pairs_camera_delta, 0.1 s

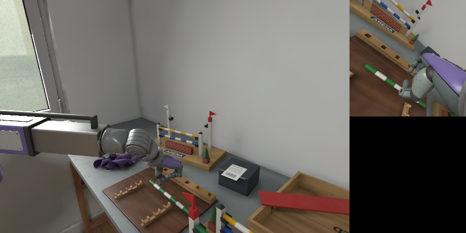R -21 235 742, 5 94 32, 76 -25 60, 9, tips 17 28 104, 18 67 105, 6 36 87, -8 31 78, -18 32 70. Base. Camera 512, -4 -95 -30

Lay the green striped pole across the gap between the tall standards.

position x=-2 y=+17 z=-12 rotation rx=-1.1 ry=+0.9 rz=+0.7 grip=-1 thumb thumb_x=+0 thumb_y=+0 thumb_z=+0 index index_x=+0 index_y=-2 index_z=-1 middle middle_x=+0 middle_y=+0 middle_z=-1 ring ring_x=-1 ring_y=+0 ring_z=+0 little little_x=+0 little_y=+0 little_z=+0 | base forward=+0 left=+0 turn_left=+0.0
